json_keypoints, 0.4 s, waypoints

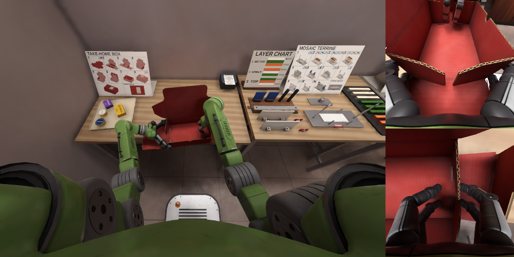R 535 -85 40, 17 3 -98, 14 -99 0, 31, tips 18 -23 146, 18 24 147, -18 26 147, -18 -25 147. L 503 140 28, 13 -87 -47, -99 -14 0, 126, tips 18 95 132, 18 -95 133, -18 -90 137, -18 89 137. Base. Head 0 57. Camera 103 1 717, 54 0 -84, 0 -100 0
{"right": {"points": [514.2, -88.2, 158.0, 531.2, -59.8, 39.9, 538.3, -110.3, 39.8], "thumb": [18.0, -22.5, 146.5], "index": [18.4, 24.5, 146.8], "middle": [-18.4, 25.8, 146.6], "ring": [-18.4, -24.6, 146.8]}, "left": {"points": [487.4, 244.7, 83.8, 430.2, 129.4, 27.6, 574.8, 150.1, 27.7], "thumb": [18.2, 94.7, 131.5], "index": [18.4, -95.3, 133.3], "middle": [-18.4, -89.8, 136.6], "ring": [-18.4, 88.7, 137.2]}, "base": [0.0, 0.0, 0.000], "head": [0.001, 1.002]}

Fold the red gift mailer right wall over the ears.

{"right": {"points": [513.5, -85.4, 156.9, 531.5, -64.1, 38.7, 536.6, -100.4, 38.7], "thumb": [18.0, -14.4, 146.5], "index": [18.4, 18.8, 147.0], "middle": [-18.4, 18.2, 146.7], "ring": [-18.4, -16.8, 146.8]}, "left": {"points": [486.5, 244.2, 83.0, 429.1, 128.9, 26.8, 573.7, 149.4, 26.8], "thumb": [18.3, 91.2, 134.6], "index": [18.4, -88.2, 137.2], "middle": [-18.4, -83.5, 139.9], "ring": [-18.4, 81.6, 141.0]}, "base": [0.0, -0.2, 0.000]}
